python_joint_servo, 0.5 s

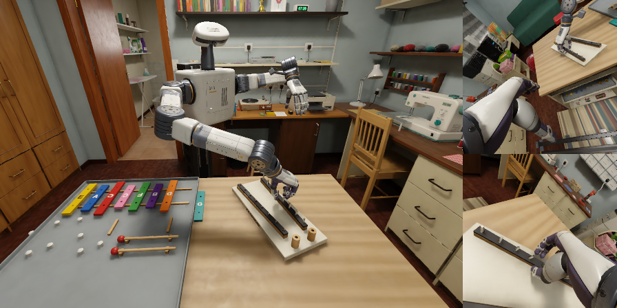R joints 84 35 -99 66 118 -49 -46, 659 -155 50, -3 1 -100, 42 91 -1, 25, tips 15 27 124, 24 67 125, 6 67 125, -10 40 64, -22 39 57. L joints 99 68 -76 129 -95 74 -144, 450 200 267, 0 0 -100, -88 48 0, 96, tips 15 12 123, 21 -106 124, 4 -106 125, -13 -107 122, -28 -104 102. Torso joints 669. Base. Camera 982 -706 533, -65 61 -45, 68 73 -1
right.servo_j([1.470, 0.611, -1.723, 1.158, 2.055, -0.862, -0.799])
right.gripper.move(0.025)
right.move_thumb(0.015, 0.027, 0.124)
right.move_index(0.024, 0.067, 0.125)
right.move_middle(0.006, 0.067, 0.125)
right.move_ring(-0.010, 0.040, 0.064)
right.move_little(-0.022, 0.039, 0.057)
left.servo_j([1.729, 1.183, -1.335, 2.259, -1.650, 1.294, -2.515])
left.gripper.move(0.096)
left.move_thumb(0.015, 0.012, 0.123)
left.move_index(0.021, -0.106, 0.124)
left.move_middle(0.004, -0.106, 0.125)
left.move_ring(-0.013, -0.107, 0.122)
left.move_little(-0.028, -0.104, 0.102)
torso.move(0.669)
base.move(0.000, 0.000, 0.000)

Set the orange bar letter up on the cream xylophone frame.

right.servo_j([1.563, 0.630, -1.729, 1.196, 2.071, -0.923, -0.746])
right.move_thumb(0.015, 0.026, 0.124)
right.move_index(0.024, 0.068, 0.125)
right.move_ring(-0.010, 0.040, 0.066)
right.move_little(-0.021, 0.039, 0.060)
left.servo_j([1.727, 1.183, -1.336, 2.259, -1.653, 1.293, -2.514])
torso.move(0.670)
